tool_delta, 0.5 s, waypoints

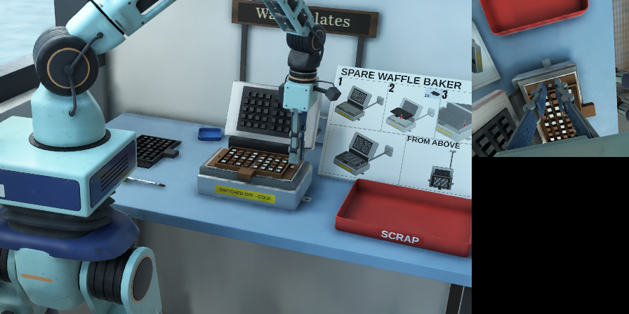R 166 593 1454, -1 100 1, -33 1 -94, 20. Base. Camera 713, 1 39 92, 100 -4 0

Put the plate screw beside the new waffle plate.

R500497524499500499500
